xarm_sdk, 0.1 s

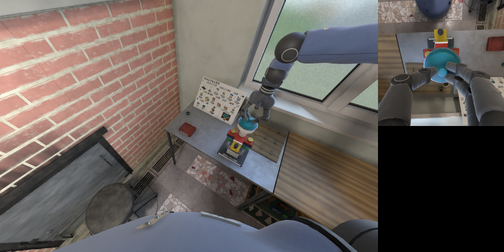R 634 -328 1146, 1 0 -100, 62 78 1, 18, tips 0 -21 176, 15 21 178, -15 20 178. Base. Head 2 50. Camera 133 -5 1671, 64 3 -77, 4 -100 0
arm.set_servo_cartesian([634.3, -328.3, 1146.2, 179.4, 0.3, 141.4])
arm.set_gripper_position(103)
arm.move_thumb(0.0, -20.9, 176.2)
arm.move_index(15.2, 20.6, 177.9)
arm.move_middle(-15.2, 19.6, 177.6)
base.move(0.0, 0.0, 0.0)
head.move(2.0, 50.0)

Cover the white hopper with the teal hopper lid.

arm.set_gripper_position(116)
arm.move_thumb(0.0, -21.9, 176.2)
arm.move_index(15.2, 20.6, 177.8)
arm.move_middle(-15.2, 20.1, 177.6)
